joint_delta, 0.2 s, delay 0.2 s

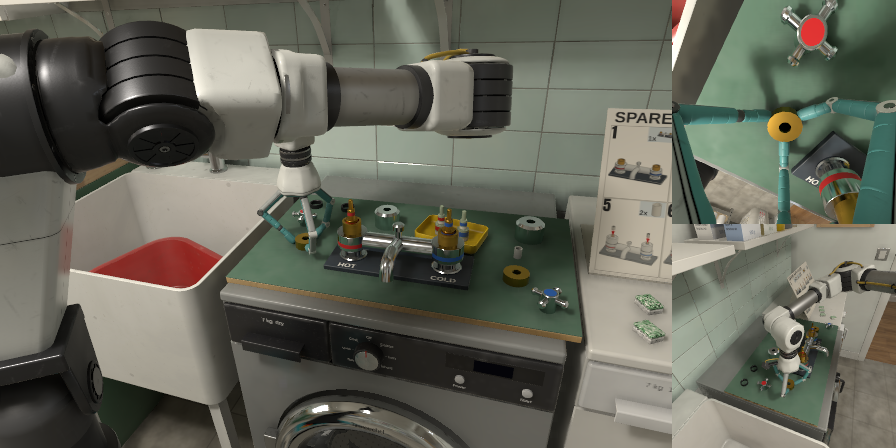R joints 39 80 -53 108 -103 79 -34, 394 -394 849, 0 0 -100, -48 -88 0, 38, tips 0 -24 167, 23 13 167, -22 13 167. Torso joints 392. Base. Camera -461 -253 1383, 85 -21 -48, -27 -96 -6

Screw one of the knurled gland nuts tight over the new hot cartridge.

R540552535537562557223485t500509496i487493494m512493494 B500500500
